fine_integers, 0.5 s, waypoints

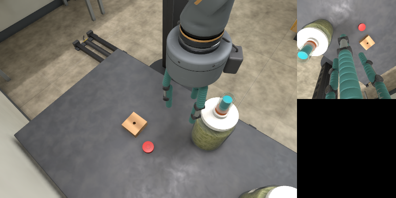R 557 406 274, 1 1 -100, 100 -1 1, 64. Camera 772 501 675, -37 -37 -85, -64 77 -6
55658,40631,27432,22317,22051,220,6357

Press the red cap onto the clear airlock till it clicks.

63767,33848,10201,22187,21981,521,6359
